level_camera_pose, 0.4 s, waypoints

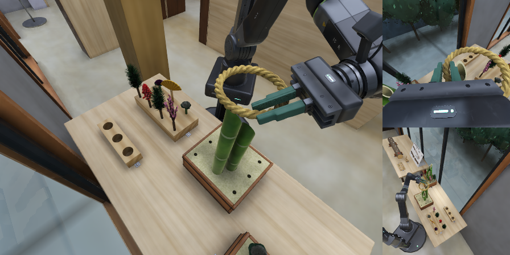R 128 237 202, -90 42 -12, -13 0 99, 18. Camera 736, 0 82 58, 100 0 0
R532559301410542488487500599018

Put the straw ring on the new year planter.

R532595301410542488487500599009
